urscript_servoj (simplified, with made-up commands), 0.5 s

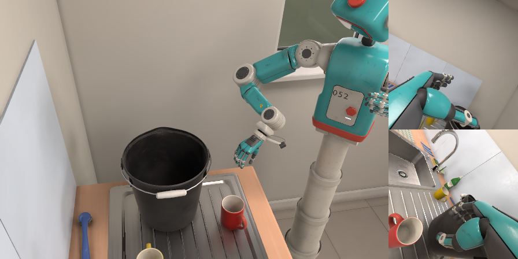R joints 25 58 -56 125 2 -77 83, 321 -189 1161, 19 -7 -98, 93 -30 20, 32, tips 10 10 82, 14 52 83, 3 52 83, -8 52 80, -19 53 72. L joints 55 55 -20 111 118 -44 55, 324 93 1528, -18 -98 -4, -96 19 -19, 63, tips 10 8 81, 14 -69 82, 3 -70 83, -8 -70 80, -19 -69 68. Torso joints 672. Camera 1089 144 1938, -65 -45 -62, -58 82 1
right: servoj([0.4298, 1.0051, -0.9711, 2.1782, 0.0398, -1.3520, 1.4418])
right: rq_move(127)
right: set_thumb([0.010, 0.010, 0.082])
right: set_index([0.014, 0.052, 0.083])
right: set_middle([0.003, 0.052, 0.083])
right: set_ring([-0.008, 0.052, 0.080])
right: set_little([-0.019, 0.053, 0.072])
left: servoj([0.9660, 0.9676, -0.3444, 1.9432, 2.0571, -0.7614, 0.9658])
left: rq_move(0)
left: set_thumb([0.010, 0.008, 0.081])
left: set_index([0.014, -0.069, 0.082])
left: set_middle([0.003, -0.070, 0.083])
left: set_ring([-0.008, -0.070, 0.080])
left: set_little([-0.019, -0.069, 0.068])
set_torso([0.672])

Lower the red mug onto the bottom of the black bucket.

right: servoj([0.4186, 1.0340, -0.9746, 2.1962, 0.0728, -1.3020, 1.4179])
right: rq_move(126)
right: set_thumb([0.010, 0.011, 0.082])
right: set_index([0.014, 0.051, 0.083])
right: set_little([-0.019, 0.052, 0.072])
